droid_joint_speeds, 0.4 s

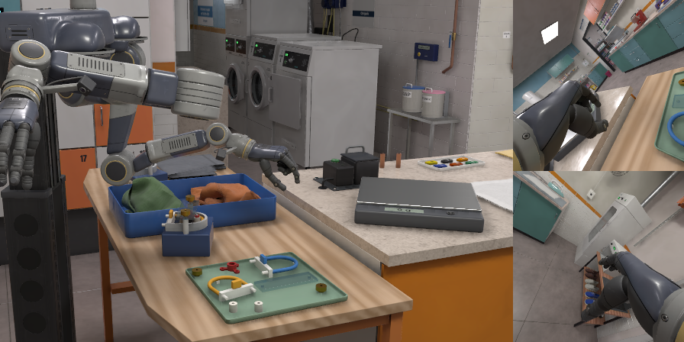R joints 37 90 76 123 -43 -85 -75, 82 -629 424, 0 -34 -94, 14 -93 34, 96, tips 15 -12 123, 21 106 124, 4 106 125, -13 107 122, -28 104 102. L joints 3 -2 -5 106 22 -38 -30, 533 134 206, 54 -8 -84, -78 33 -53, 17, tips 15 -24 124, 15 -70 125, 7 -44 75, -10 -40 66, -22 -39 59. Torso joints 706. Base. Camera 451 -1596 699, 0 97 -26, 100 1 1

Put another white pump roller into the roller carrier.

[0.00, 0.00, 0.00, 0.00, 0.00, 0.00, 0.00, 0.00, 0.000, 0.000, 0.000, 0.000, 0.000, 0.000, 0.000, 0.000, 0.000, 0.000, 0.000, 0.000, 0.000, 0.000, 0.000, -0.39, 0.44, -0.36, -0.15, -0.25, -0.76, 0.12, 0.81, 0.000, 0.000, 0.000, 0.000, 0.000, 0.000, 0.000, 0.000, 0.000, 0.000, 0.000, 0.000, 0.000, 0.000, 0.000, 0.000, 0.000, 0.000, 0.000]
